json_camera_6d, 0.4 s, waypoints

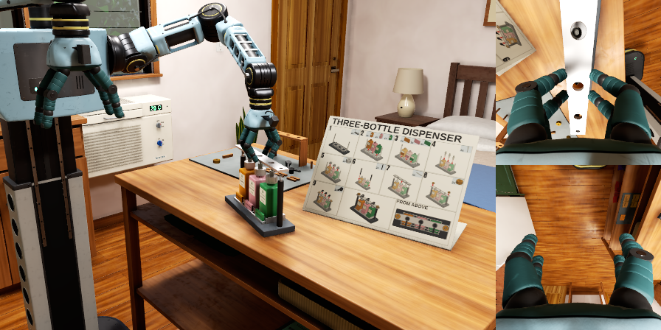R -300 -91 816, -1 95 31, 74 -20 64, 112, tips 19 -66 131, 19 66 131, -19 66 131, -19 -66 131. L 34 -27 1272, 0 95 30, -91 12 -39, 27, tips 18 21 130, 19 -22 131, -19 -22 131, -19 22 130. Base. Camera 548, 1 -95 -31
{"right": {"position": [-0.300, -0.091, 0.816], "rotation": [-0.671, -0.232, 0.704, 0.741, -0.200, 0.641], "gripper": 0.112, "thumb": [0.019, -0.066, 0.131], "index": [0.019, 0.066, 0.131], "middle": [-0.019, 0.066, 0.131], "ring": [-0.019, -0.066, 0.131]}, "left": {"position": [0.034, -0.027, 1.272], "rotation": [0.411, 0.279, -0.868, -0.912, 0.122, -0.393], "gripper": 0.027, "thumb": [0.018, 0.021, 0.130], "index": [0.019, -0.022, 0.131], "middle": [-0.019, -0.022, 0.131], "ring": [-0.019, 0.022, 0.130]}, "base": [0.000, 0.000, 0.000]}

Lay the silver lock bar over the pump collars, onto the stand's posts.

{"right": {"position": [-0.300, -0.092, 0.816], "rotation": [-0.671, -0.231, 0.704, 0.741, -0.200, 0.641], "gripper": 0.112, "thumb": [0.019, -0.066, 0.131], "index": [0.019, 0.066, 0.131], "middle": [-0.019, 0.066, 0.131], "ring": [-0.019, -0.066, 0.131]}, "left": {"position": [0.036, -0.026, 1.274], "rotation": [0.411, 0.282, -0.867, -0.911, 0.150, -0.383], "gripper": 0.013, "thumb": [0.018, 0.001, 0.122], "index": [0.019, 0.011, 0.114], "middle": [-0.019, 0.012, 0.114], "ring": [-0.019, -0.010, 0.114]}, "base": [0.000, 0.000, 0.000]}
